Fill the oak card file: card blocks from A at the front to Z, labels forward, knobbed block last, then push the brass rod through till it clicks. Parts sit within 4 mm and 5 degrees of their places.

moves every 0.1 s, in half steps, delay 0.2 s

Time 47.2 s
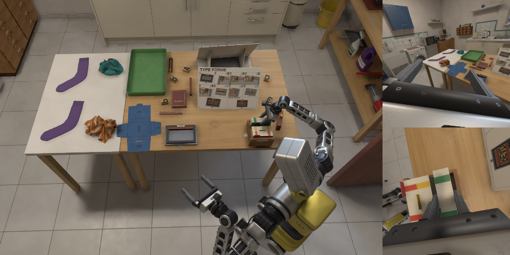C559 R608888499456590499498500600036e692860465 L498805364433507573571533562110e527855277

R502514500
hold
hold
R500500500
hold
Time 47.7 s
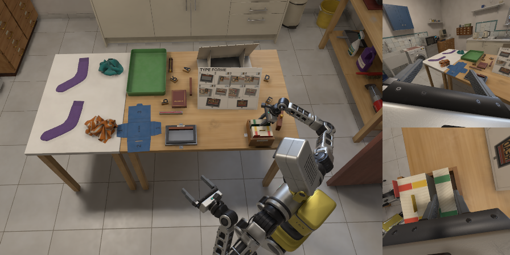C559 R608893500456590499498500600036e693861465 L498804364433507573571533562110e527855277

R500500500500500500510
R500500500500500500505
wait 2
R500498500
R500482500
R502462500
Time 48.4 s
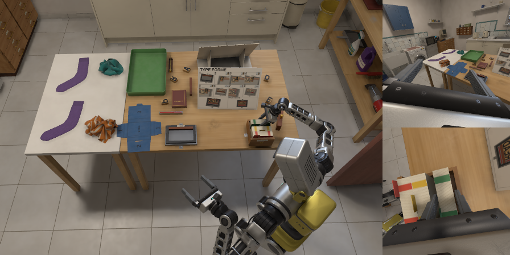C559 R608893500456590499498500600041e693861465 L498804364433507574571533562110e527855277

R506446501500506500500
R513444505500514500500
R523462509500536500500
R532484515500556498504
R540500518500566498500
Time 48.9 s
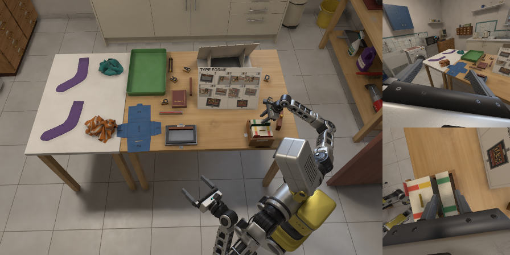C559 R609885500456590501501500600041e693858466 L498804364433507573571533562110e527855277

R544504519500570500505
R546504519498570500500
R546504517498568500504
R546504517500568500500
R548504517500570500504
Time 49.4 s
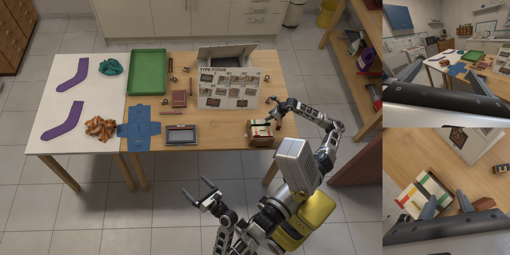C559 R620882505465590525558500582049e703851462 L498804364433507574571533562110e527855277

R548504515500570500500
R548504515498570498503
R548504513498568498500
R548504513500568500504
R543506509500560500500
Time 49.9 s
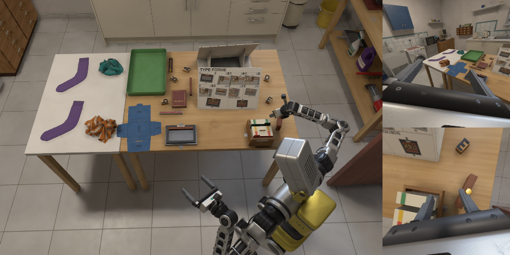C559 R631883508483590540593500538060e706849461 L498804364433507574571533562110e527855277

R537504508500552498504
R529502507500540498500
R521502504500530500500
R512500503500516500500
hold
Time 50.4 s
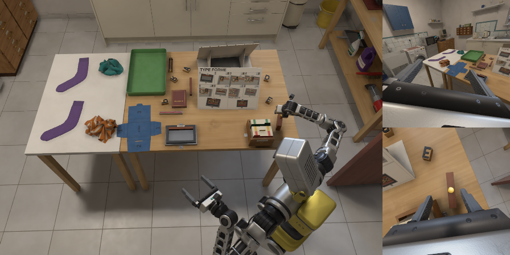C559 R643884511507590542599500484068e703851462 L498804364433507574571533562110e527855277

R500500500
R500502498500500500500
hold
R500500500
hold
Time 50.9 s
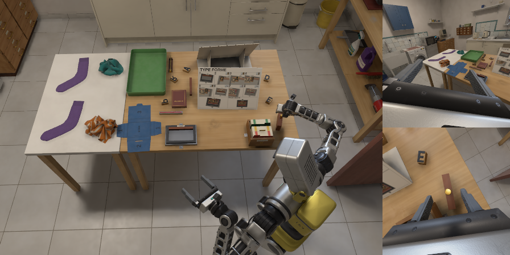C559 R645884512511590541596500474068e703851462 L498804364433507573571533562110e527855277

hold
R502518504500502500480
R507536507500502500469
R507546507
R507542507500500500464
R503534508
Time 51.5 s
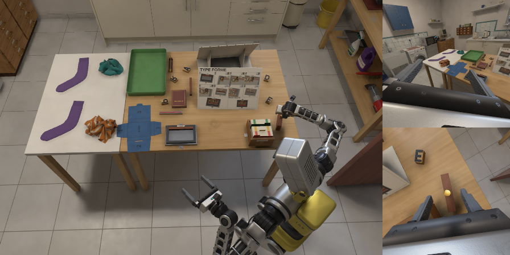C559 R646889513512591541596500473068e704852461 L498804364433507574571533562110e527855277

R503524506
R500512502
hold
R500500500
R500500500500502500468
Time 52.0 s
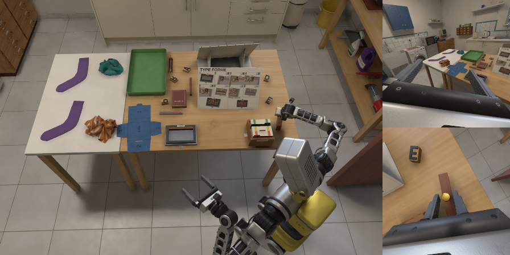C559 R646896514512591541596500473032e705853460 L498804364433507574571533562110e527855277

hold
R500500500500500500500
hold
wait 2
R498478500500486500500
R496454500500470500500
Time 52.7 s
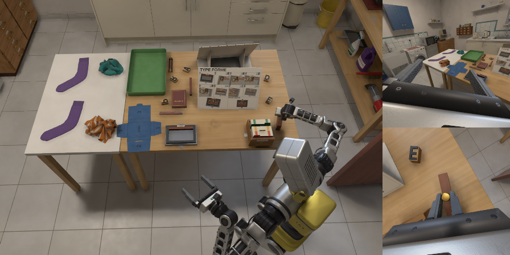C559 R646896514512591541596500472019e705853460 L498804364433507573571533562110e527855277

R488428501500454500500
R478414500500442500500
R462412502500438500500
R446420504500438500500
R434430503500436500500
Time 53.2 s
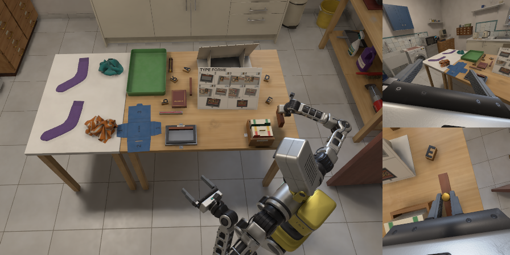C559 R644882514499591542600500503019e708846459 L498804364433507573571533562110e527855277

R432438502500436500500
R436450499500436500500
R441464499500436500500
R448478500500438500500
R454488499502438502500
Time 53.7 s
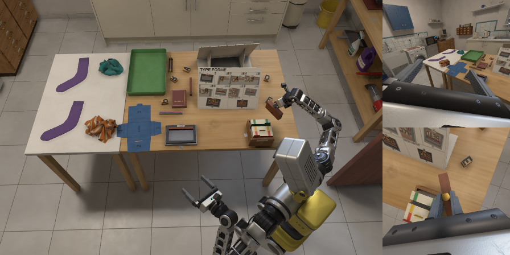C559 R628864514476591534581500558019e696850466 L498804364433507573571533562110e527855277

R455494497502436502500
R459498495500436500500
R463500494500438500500
R467504494500440500500
R473506493500452502500
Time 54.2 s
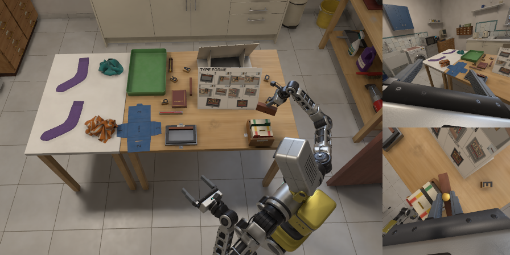C559 R616861514462591517541500591019e685851471 L498804364433507573571533562110e527855277

R477510493500466500500
R485514492502482500500
R489516491
R497510494
R500502496
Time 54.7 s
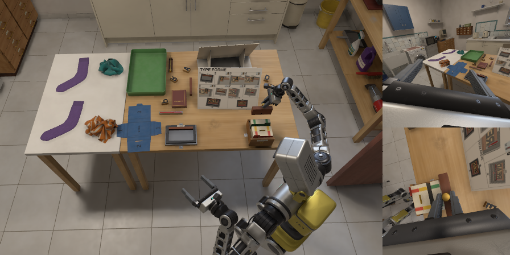C559 R608864512458591499498500600019e678852473 L498804364433507573571533562110e527855277

hold
R500498500498500500500
hold
R500500500
R500502500
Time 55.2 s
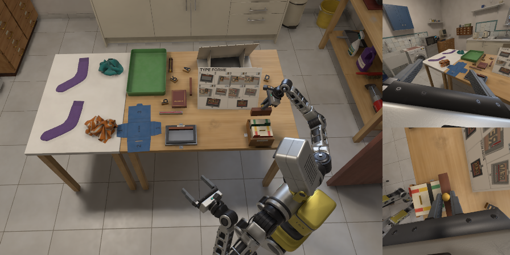C559 R608865511458591500498500600019e679853472 L498804364433507573571533562110e527855277

R502516498502500500500
R503532494
R503544492
R503544490e517524488
R503534490
